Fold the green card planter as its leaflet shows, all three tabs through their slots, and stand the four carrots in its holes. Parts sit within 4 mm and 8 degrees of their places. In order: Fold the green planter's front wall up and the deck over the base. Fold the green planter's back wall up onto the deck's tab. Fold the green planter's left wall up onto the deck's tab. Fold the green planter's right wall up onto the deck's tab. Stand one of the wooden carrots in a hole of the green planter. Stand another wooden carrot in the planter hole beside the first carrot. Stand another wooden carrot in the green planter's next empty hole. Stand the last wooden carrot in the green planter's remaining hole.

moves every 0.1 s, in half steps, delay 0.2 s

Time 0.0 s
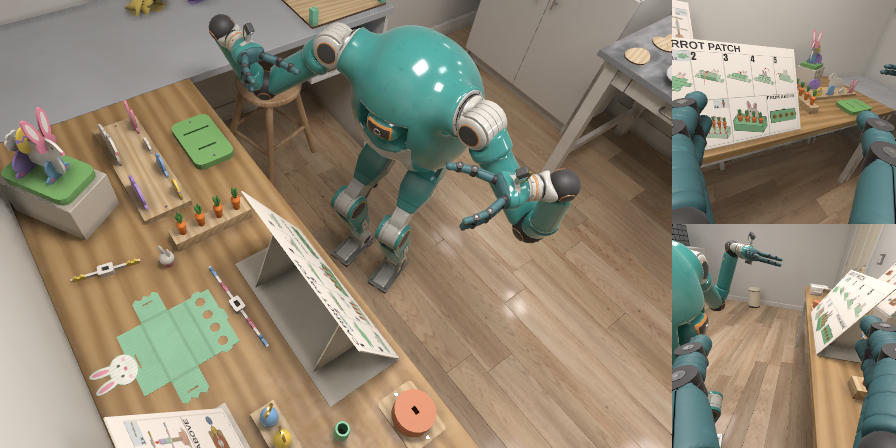C554 R475714518566507426427482434126t500425646i512574647m488574647e460776584 L583708422401507489488489599126t500575645i512426647m488426647e656773451

hold
R500496500e500492510 L500496500
R500484500e499476526 L501484502e500486500
R501470502498500501500e501458534 L501470502498500501500e500472500
R501458502e500446533 L501456502e502460499
R501446502e496438528 L501446502e502450493
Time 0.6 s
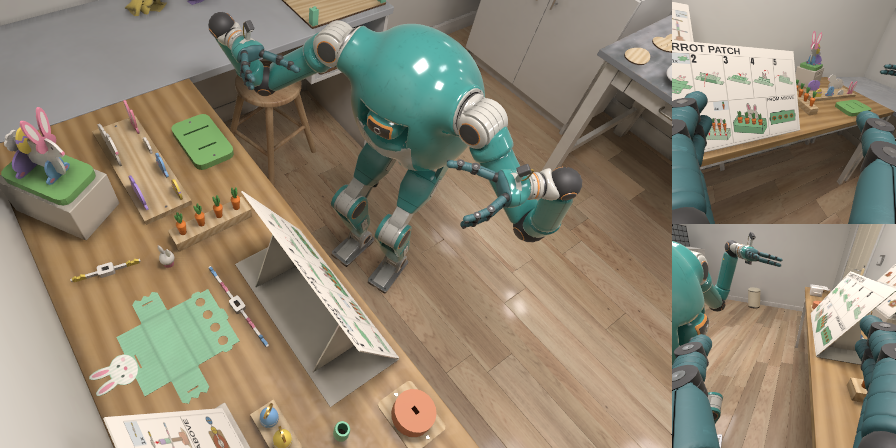C554 R475711518566507426427482434126t500425646i512574647m488574647e460773587 L583705423401506489489490599126t500575645i512426647m488426647e656772450

R501448502e497440522 L501448502500500500500e501450494
R500456500498500501500e502448516 L500456500e500456500
R500458500e504452512 L502458499e498460504
R501456502e506450511 L501458502498500501500e498458507
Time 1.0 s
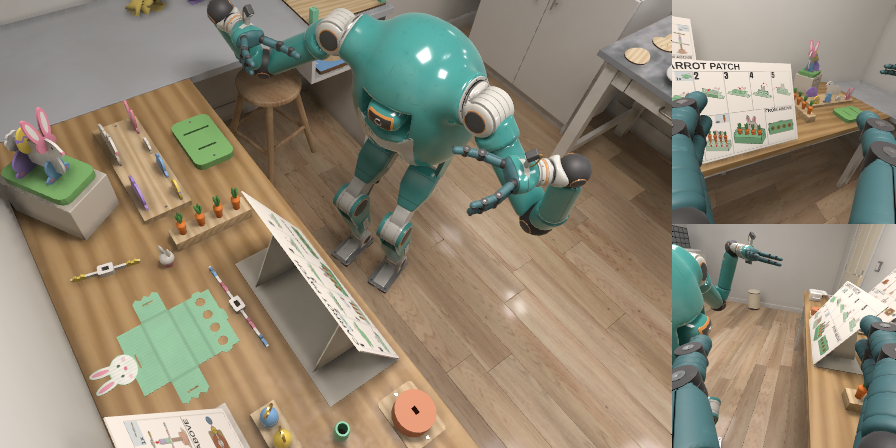C554 R475700519567507426428481433126t500425646i512574647m488574647e459761593 L584694423401506489489490599126t500575645i512426647m488426647e656762449

R501458502e508450511 L501458502e499458508
R501456502e508448511 L501456502e498456507
R500456500e508448511 L501456502e499454508
R500460500e508448511 L500460500e500456513
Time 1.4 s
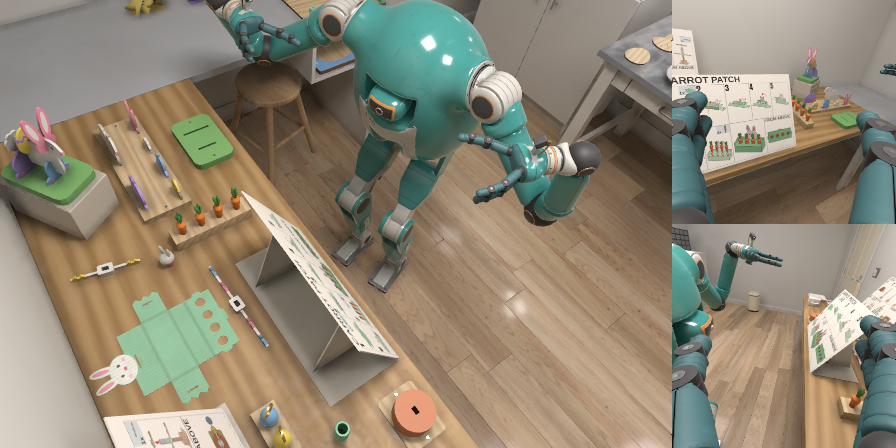C554 R475690519567507426428481434126t500425646i512574647m488574647e460750595 L584684423401505489489491599126t500575645i512426647m488426647e656753450

R500462500e511450512 L502460499e502456513
R499464498e512450513 L500464497e504456515
R498476497e516454515 L498476497502498499500e502464523
R496492495504502499500e515468514 L496494495503498498500e505476524
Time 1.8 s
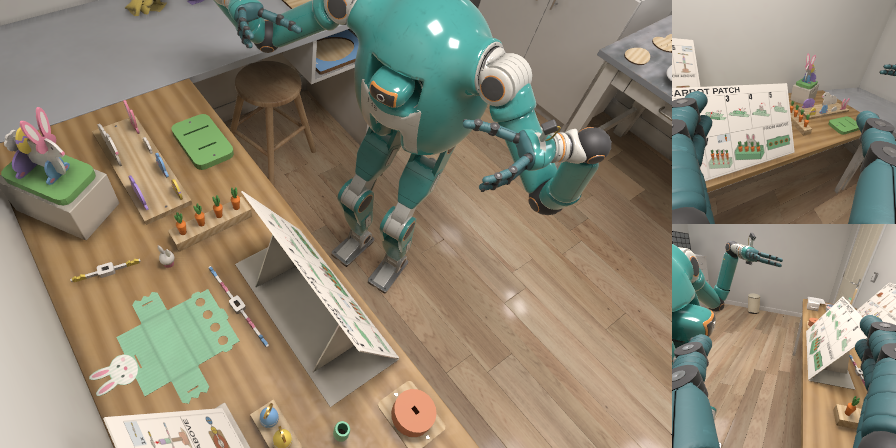C554 R475681519567506426428480434126t500425646i512574647m488574647e462738598 L584675423401505489489491599126t500575645i512426647m488426647e656743452

R495504496e507486510 L496506495503500498500e508488514
Re501498504 Le507498502
R500500500500500500500
hold
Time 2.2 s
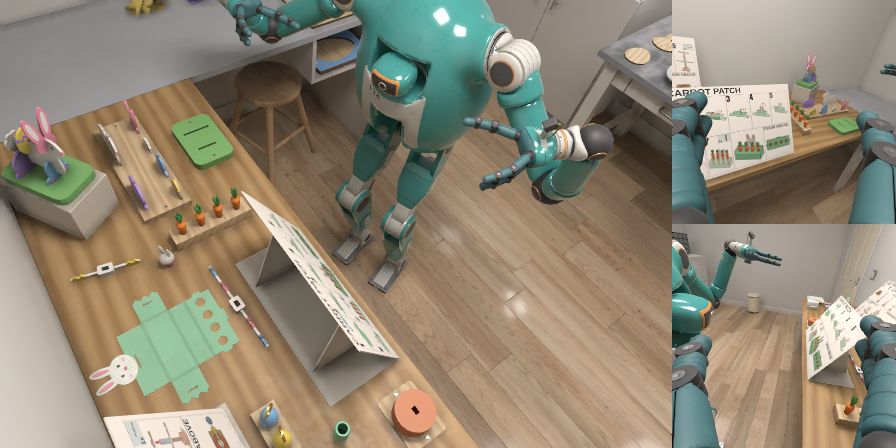C554 R474680518566507425427483434126t500425646i512574647m488574647e465732600 L583674422401506489489489599126t500575645i512426647m488426647e657737457

hold
hold
B502503498
L500498500 B506506495
B510510492
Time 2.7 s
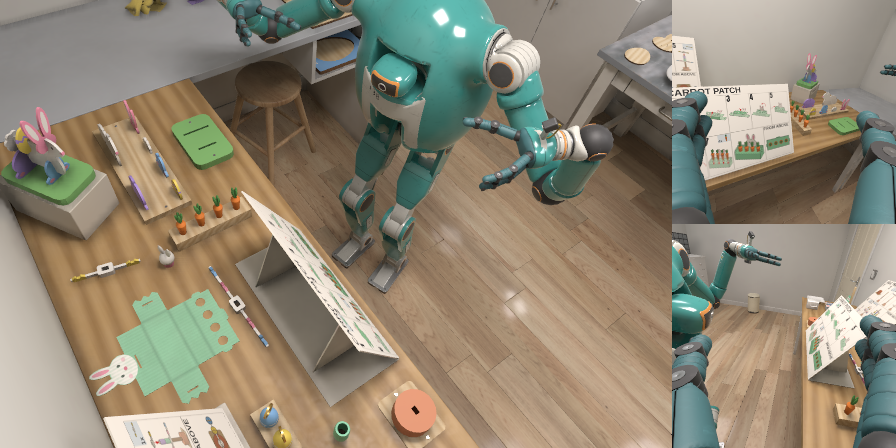C554 R474680518566507425427482434126t500425646i512574647m488574647e465732600 L583674422401506489489489599126t500575645i512426647m488426647e657737456

B513514489
B516517486
B519520484
B522523482
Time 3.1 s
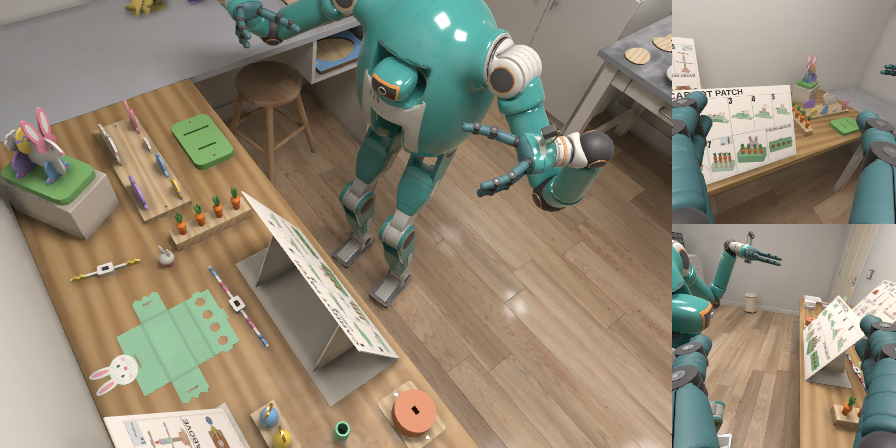C554 R475680515564507424426482435126t500425646i512574647m488574647e467732597 L581673417401506491491490599126t500575645i512426647m488426647e656737449

B525526479
B528528477
B530530475
B532532474
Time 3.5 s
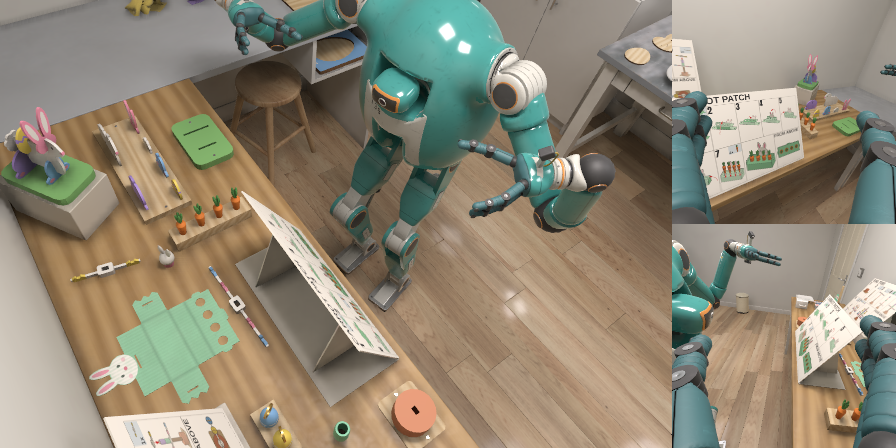C554 R475680507560507420422482440126t500425646i512574647m488574647e472732590 L576673403400506497496490599126t500575645i512426647m488426647e652737431

B534534472
B535536471
B536537470
B537537469
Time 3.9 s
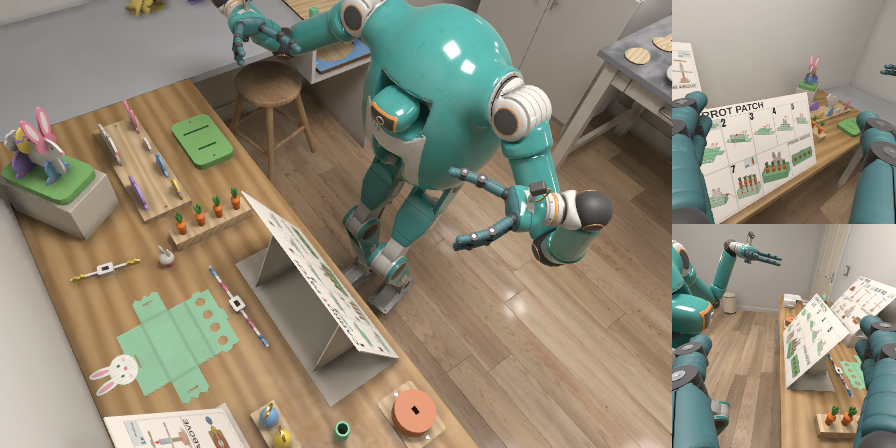C554 R475680496554507416418482446126t500425646i512574647m488574647e478732578 L567673384400506505504490599126t500575645i512426647m488426647e645737406

B537537469
B537538469
B538538469
B537537469
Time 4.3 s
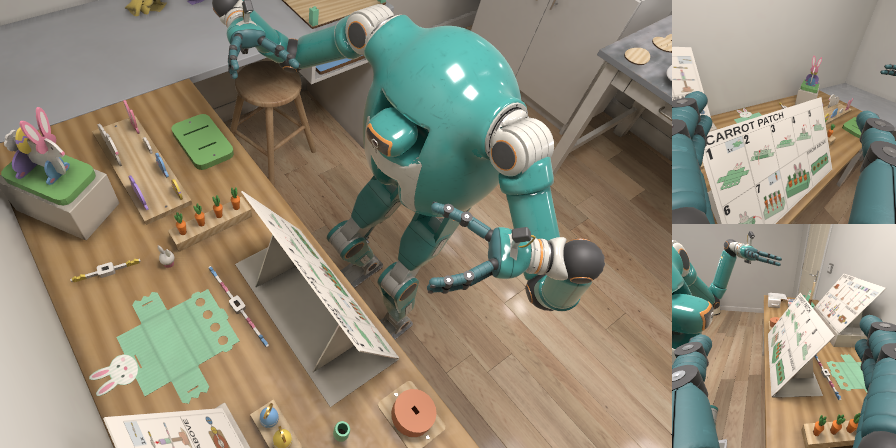C554 R473680483546507411413482454126t500425646i512574647m488574647e484732565 L555673363401506514513490599126t500575645i512426647m488426647e635737377

B536536470
B534535471
B533534473
B531532474
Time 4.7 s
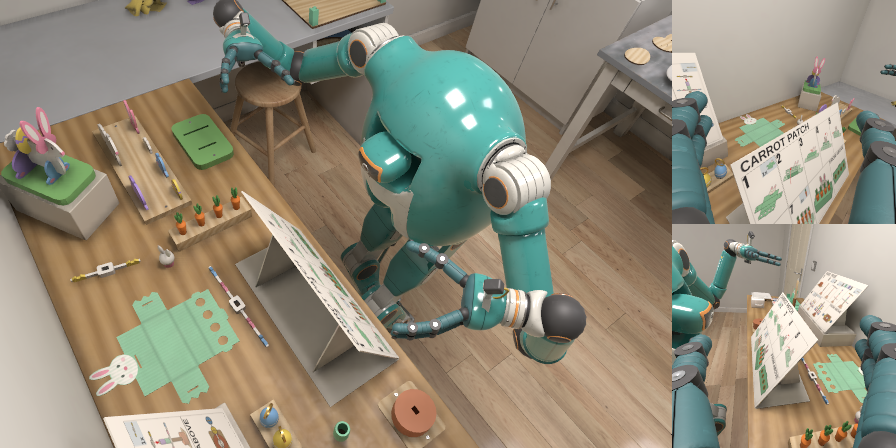C554 R470680469537507407409482462126t500425646i512574647m488574647e489732550 L540673342403506523522489597126t500575645i512426647m488426647e621737350

B529529476
B527527477
B524525480
B521522482
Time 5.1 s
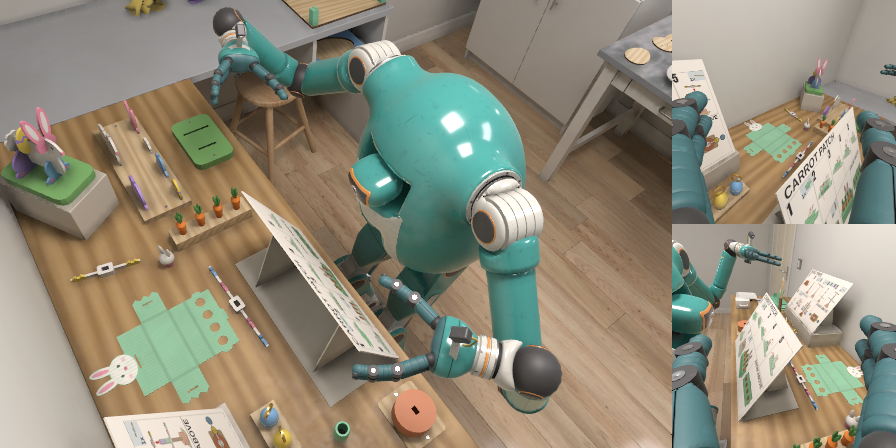C554 R467680458530507405406482469126t500425646i512574647m488574647e492732537 L527674326405506531530489595126t500575645i512426647m488426647e608737327

B518519485
B515515488
B512512490
B508509493
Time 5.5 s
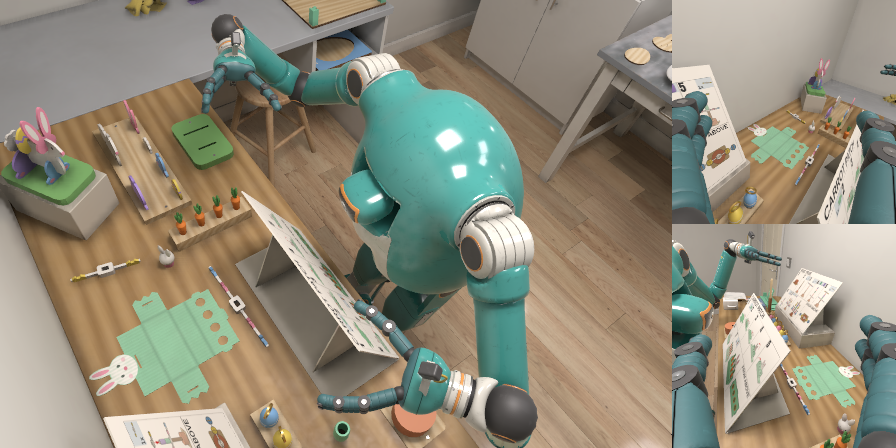C554 R464680451524507403405482475126t500425646i512574647m488574647e493732529 L517673316407506536535489593126t500575645i512426647m488426647e598737312

B505505496
hold
hold
hold
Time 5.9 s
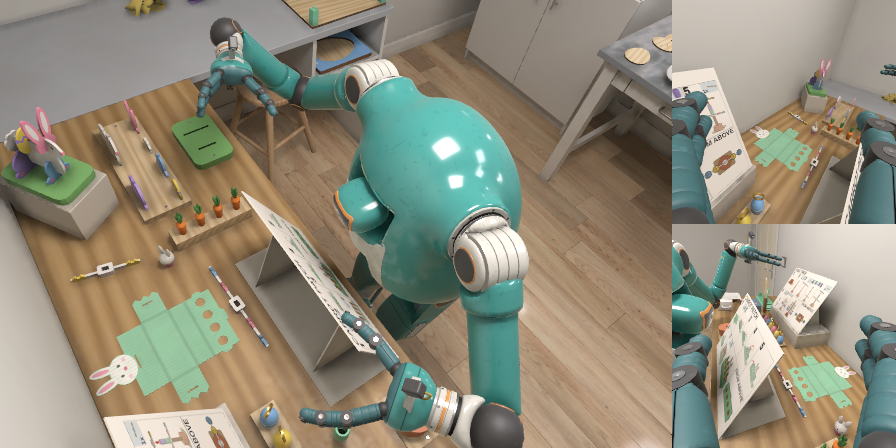C554 R463680448522507403404482477126t500425646i512574647m488574647e494732525 L512674311408506538537489592126t500575645i512426647m488426647e593737306

hold
hold
hold
hold
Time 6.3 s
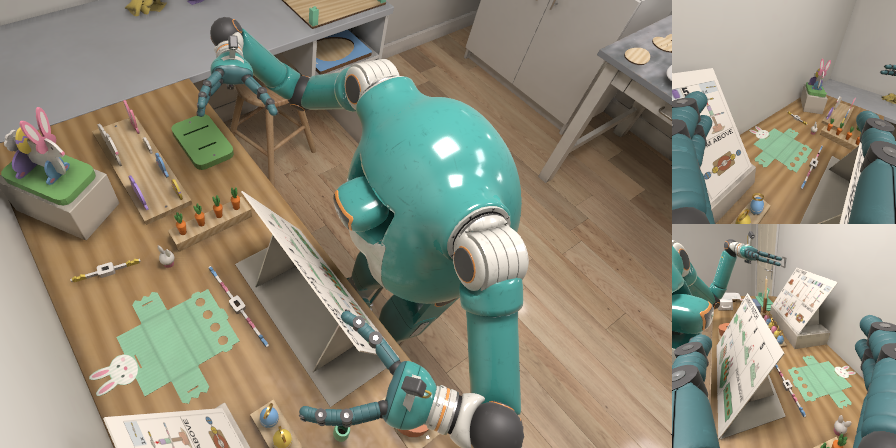C554 R463680448522507403404482477126t500425646i512574647m488574647e494732525 L512673312408506538537490592126t500575645i512426647m488426647e593737306

hold
Le528490497
Le563472491
Le584458490
Le583450491
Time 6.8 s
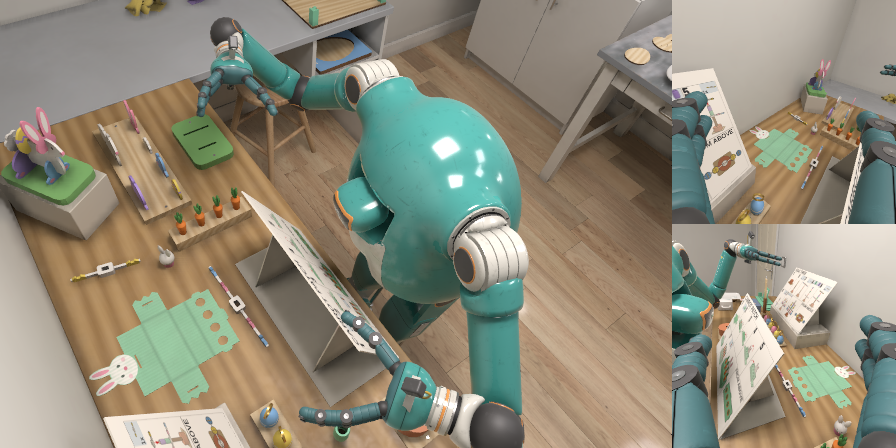C554 R463680448522507403404482477126t500425646i512574647m488574647e494732525 L512673312408506538537490592126t500575645i512426647m488426647e595736306

Le578446493
Le570442495
Le565442497
L499500502e561434497
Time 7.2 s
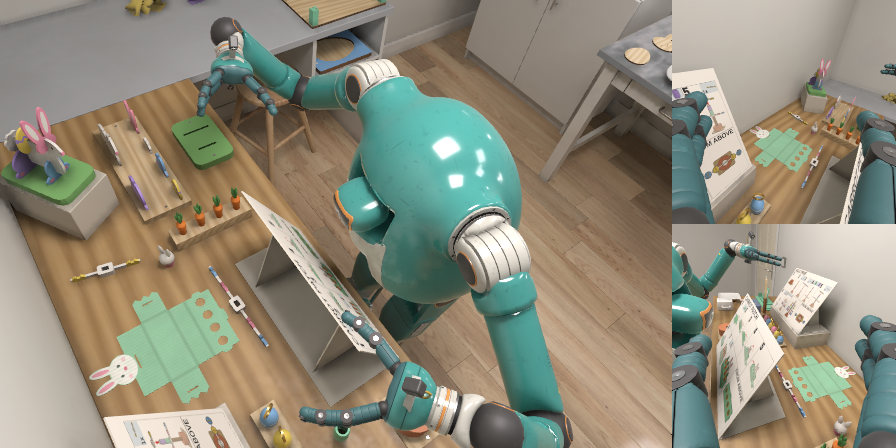C554 R463680448522507403404482477126t500425646i512574647m488574647e494732525 L512673312408506538537490592126t500575645i512426647m488426647e613726304

Le555434499
Le544438500
Le535438500
Le528448502
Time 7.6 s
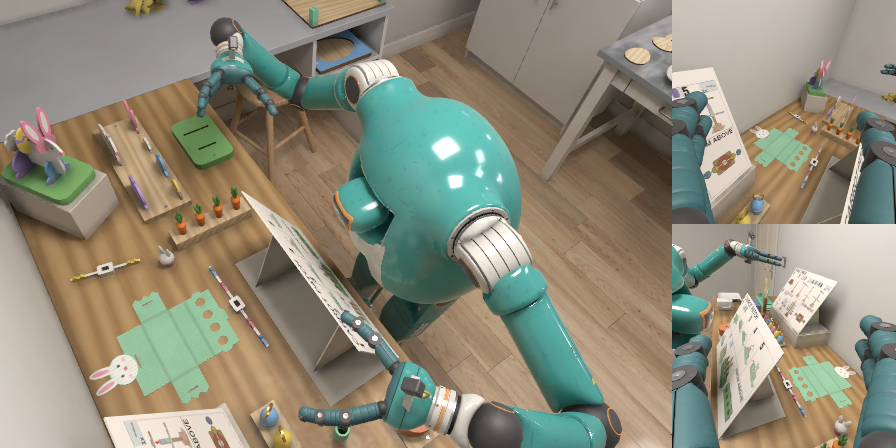C554 R463680448522507403404482477126t500425646i512574647m488574647e494732525 L512673312408506538537489592126t500575645i512426647m488426647e626712303

L498502499
hold
hold
hold
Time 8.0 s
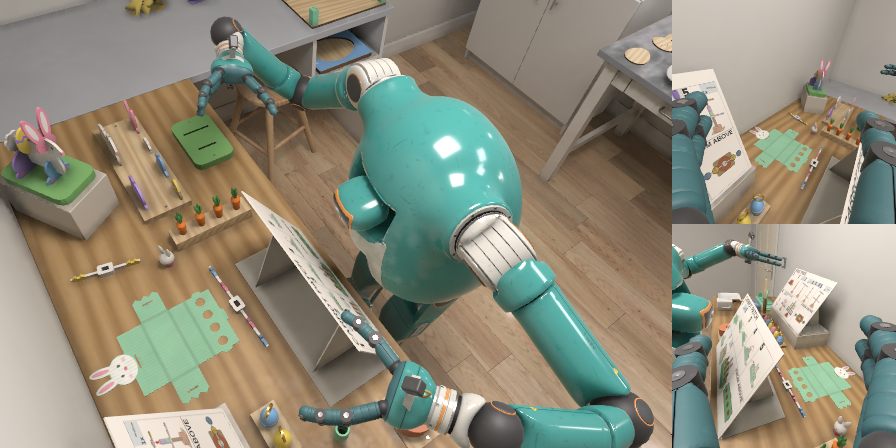C554 R463679448522507403404482477126t500425646i512574647m488574647e494731525 L512673312408506538537490592126t500575645i512426647m488426647e632702303

hold
R489492475503500499500t500507500i500493500m500493500 L469504506t500492500i500508500m500508500e484480482
R477484448505500498500t500512500i500488500m500488500 L434510510t500488500i500512500m500512500e466458463
R469480427506500496500t500511500i500489500m500489500 L408516513t500489500i500511500m500511500e439450450
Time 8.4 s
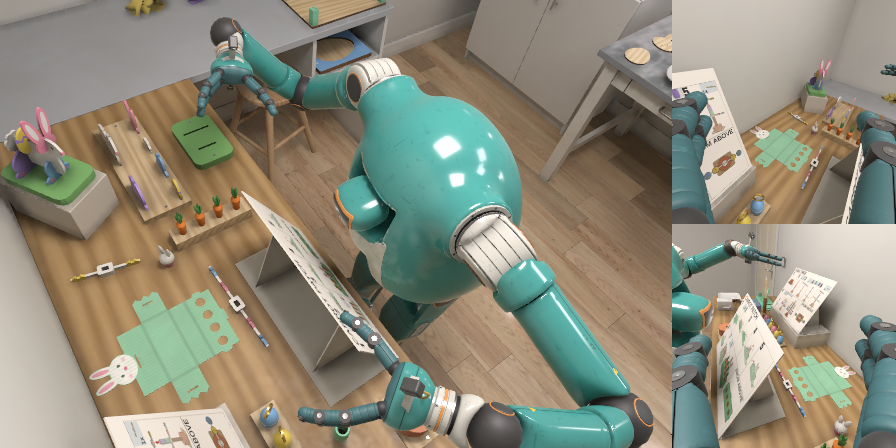C554 R463679448522507403404482477126t500425646i512573647m488573647e494731525 L511673312408506538537489592126t500575646i512426647m488426647e632702303

R470478416507498499500t500509499i500490499m500490499 L399512516t500491500i500511500m500511500
R473486413511500500500t500507500i500489500m500489500 L396514517497500501500t500493500i500511500m500511500
R477490415511500500500t500506500i500489500m500489500 L400516516t500494500i500511500m500511500
R483496426510500502500t500506500i500488500m500488500 L417512513493500497500t500494500i500511500m500511500
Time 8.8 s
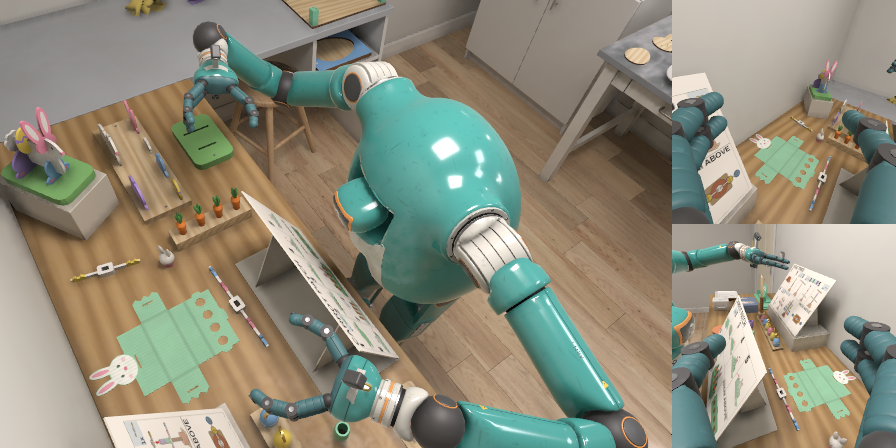C554 R457676431524513404405485474102t500439646i512558647m488558647e482725520 L491676315408506539538489592102t500561646i512442647m488442647e620693293

R488502444507502503500t500507500i500489500m500489500 L438508507487500494500t500494500i500504500m500504500e441438480
R492504455507502503500t500507500i500489500m500489500e486492492 L447506505485502493500t500493500i500504500m500504500e447440485
R496506456507500503500t500508500i500495500m500495500e478486475 L451506506485502493500i500500499m500500499e446454489
R495506454507500503500t500509500i500495500m500495500e485492480 L450504504485502493500i500506500m500506500e445470491
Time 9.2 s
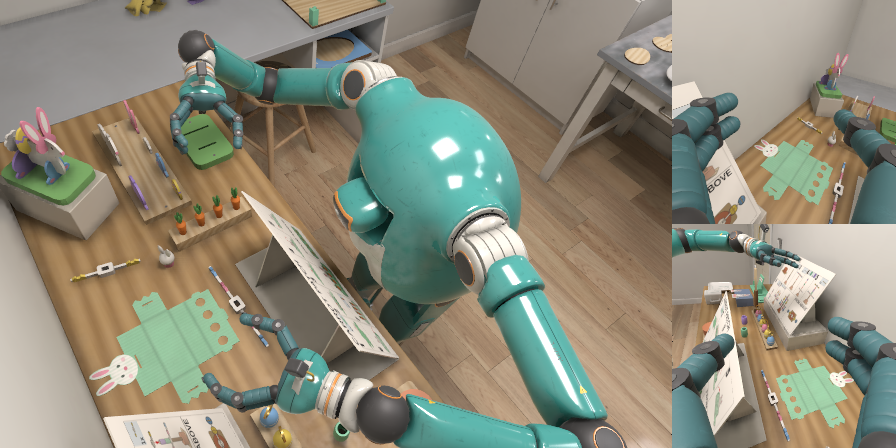C554 R453675417523519405405485474080t500447646i512545647m488545647e471718514 L475679318409511539539494592084t500553646i512452647m488452647e604681286

R495514454509500504500t500509500e477488472 L447508505486502492500t500500499i500502500m500502500e441484489
R496514454510500507500t500499500e477486474 L447506507484502493500t500500499i500502500m500502500e437498489
R496518454508500506500t500508499i500490499m500490499 L446510508484504493500t500489500i500508500m500508500e436514491
R498522446509500509500t500501500i500499500m500499500 L434506510480504491500t500497500i500499500m500499500e415520494
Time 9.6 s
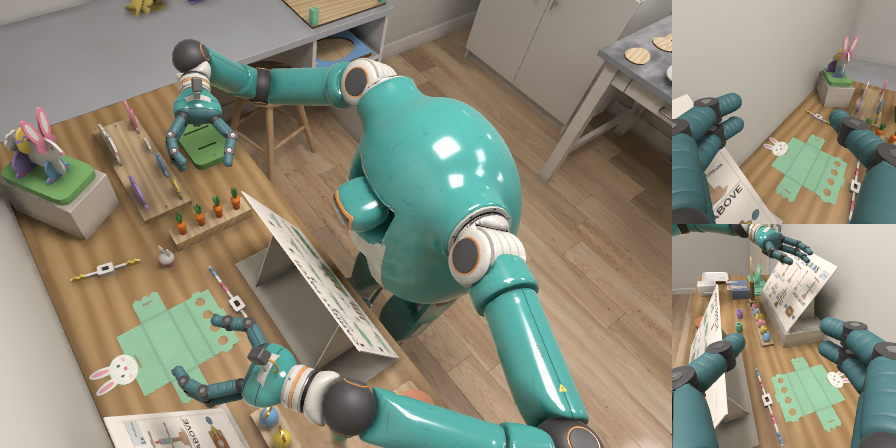C554 R452678407523526406405484472065t500457646i512539647m488539647e467714508 L463680320410520540541503591077t500550646i512455647m488455647e591674284

R499542434514498513500t500511499i500494499m500494499 L411512512475506487500e388522500
R500558428519498517500t500501500i500504500m500504500 L394518516470506484500
R500566432518498519500 L389520518467506485500
R500576443517498521500 L394532516467506485500
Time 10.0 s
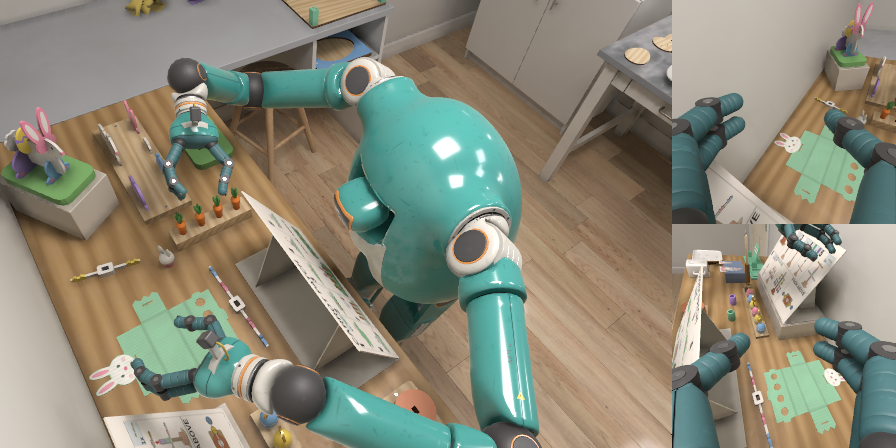C554 R452685394522536409407479469054t500463645i512534646m488534646e462712501 L447683322414533539546514588073t500546645i512456647m488456647e572678282

R503582451517498521500 L403546515467506485500
R501586459516498523500 L415562514467506485500
R500590465516496523500 L429580512469508486500
R499594473515494524500 L448596507469508486500
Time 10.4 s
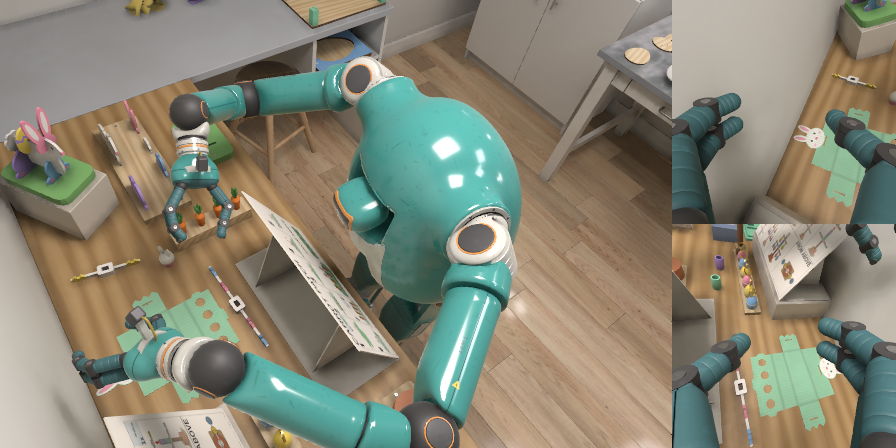C554 R452702382517551415412470464059t500461645i512538646m488538646e459712492 L424691326421552533552530580074t500546645i512455647m488455647e545680289

R498596479513494524500 L467604505467506485500
R497596488513494524500 L483606503467506485500
R494596493513494524500 L492608503467508485500
R493598497513492524500 L497612501467508485500
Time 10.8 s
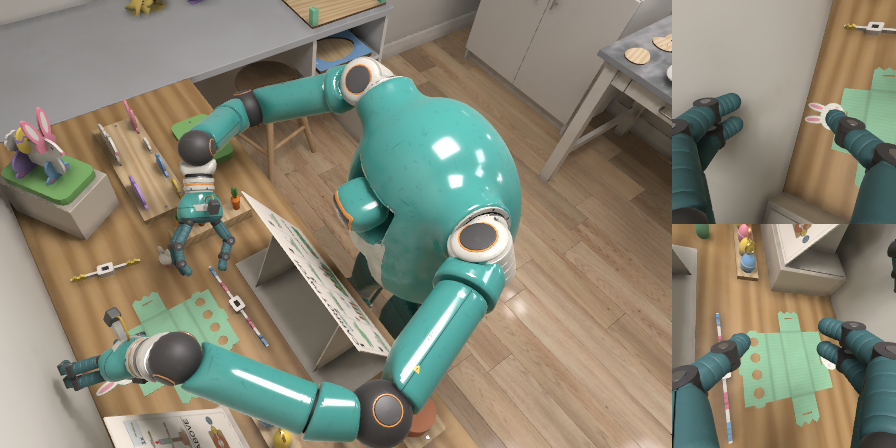C554 R452723376510562422420459457059t500461645i512538646m488538646e460716489 L414713328429567523561542568074t500546645i512455647m488455647e530683297

R491598500512492523500 L497612501469506486500
R489594504512492523500 L499610502469506486500
R490588508512490523500 L499606502472506485500
R489578510511492520500 L500594500481504489500
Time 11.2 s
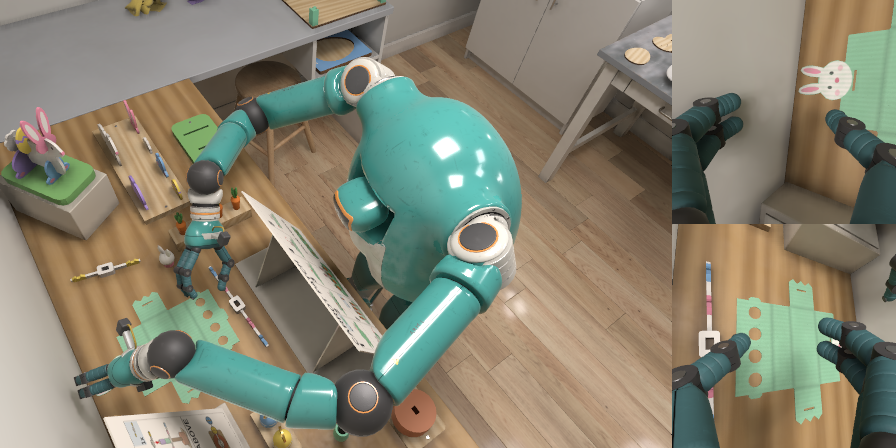C554 R450744376503570428431450448059t500461645i512538646m488538646e463722488 L414737328437577509569550553074t500546645i512455647m488455647e524688303

R489562510508494517500 L500576500491502496500
R492540507504494511500 L501548498
R498518504 L502522501
R499504502502500501500
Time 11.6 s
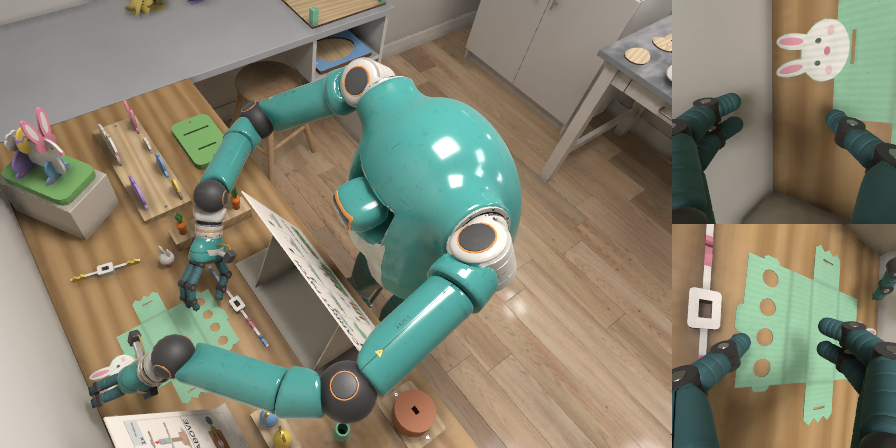C554 R447759378497574433441445441059t500461645i512538646m488538646e466726489 L413756328442582501573551545074t500546645i512455647m488455647e520695308

hold
hold
L499514506
R500500500 L499528513501502498500
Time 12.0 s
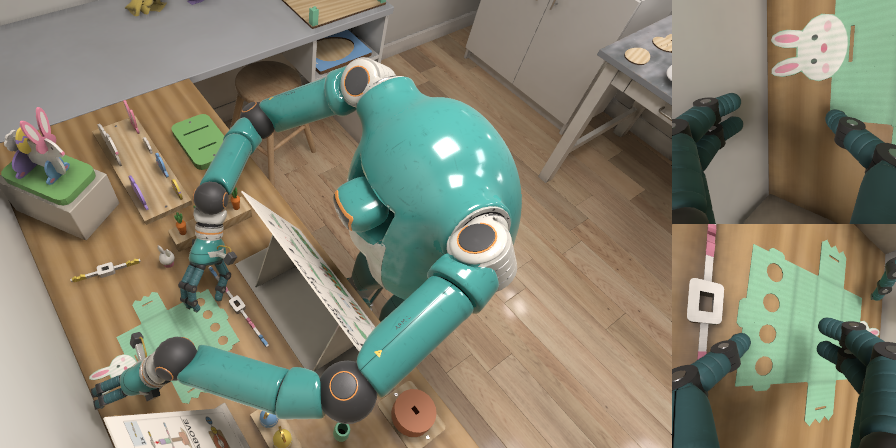C554 R447761378497575433442444440059t500461645i512538646m488538646e466726489 L414757328442581501573551545074t500546645i512455647m488455647e520696309

R500508500 L500534511
R502518501499500497500 L500528504
R502522501 L501518498
R501520498499500497500
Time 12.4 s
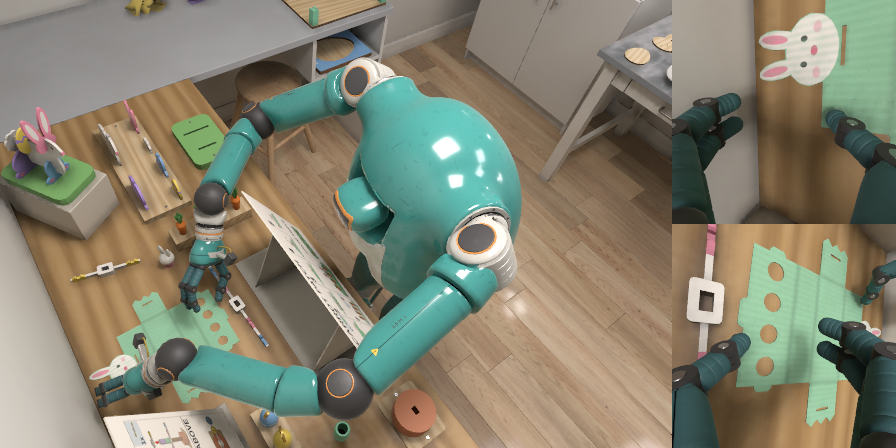C554 R447762378497575433442445440059t500461645i512538646m488538646e466726489 L413763330443582502574551545074t500546645i512455647m488455647e519699311

R497512497 L501510498
R494506495 Lt500503501
R490506493
R490504493
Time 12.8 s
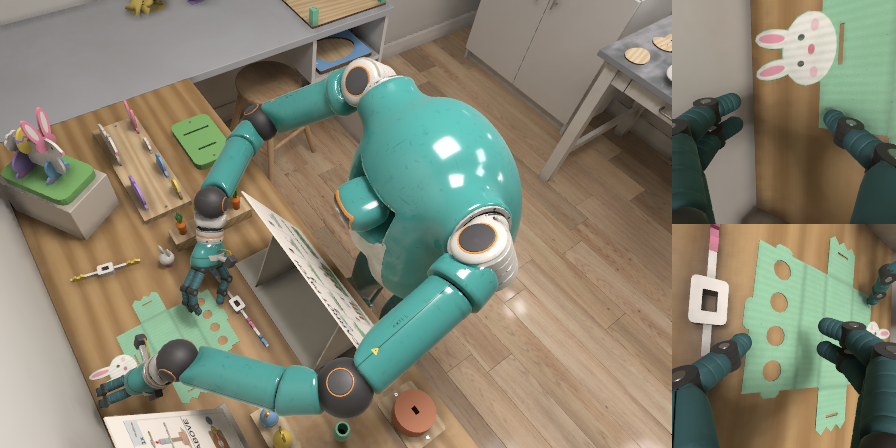C554 R448765378499574433441445441058t500462645i512538646m488538646e468728489 L414763330443582502574550545072t500544645i512455647m488455647e519699311

R488504492t500497500 Lt500505500
R488502492
R487494494t500498501 Lt500506500
R489482495 Lt500507500
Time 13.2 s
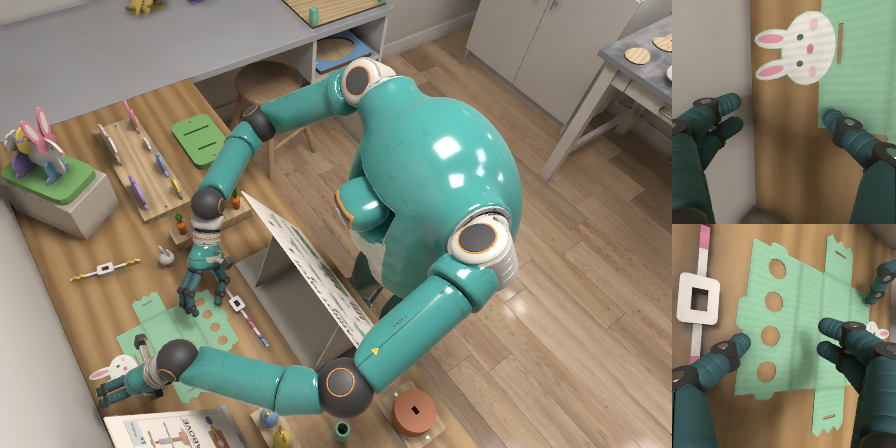C554 R446764377499574433441446440060t500461645i512538646m488538646e467727487 L414763330443582502574550545072t500544645i512455647m488455647e519699311

R488464492t500501501
R487450490t500503500 Lt500507501
R483444488t500505500 Lt500508501
R482446487
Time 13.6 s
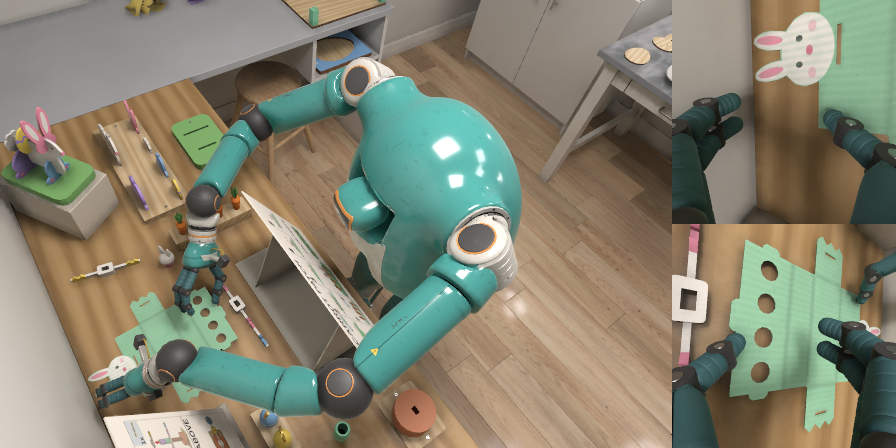C554 R444760376499574433441446440063t500457646i512538646m488538646e465725486 L414763330443582502574550545072t500544645i512455647m488455647e519699311

R478448486 Lt500508500
R475450482
R477460483 Lt500508500
R482474485 Lt500509500
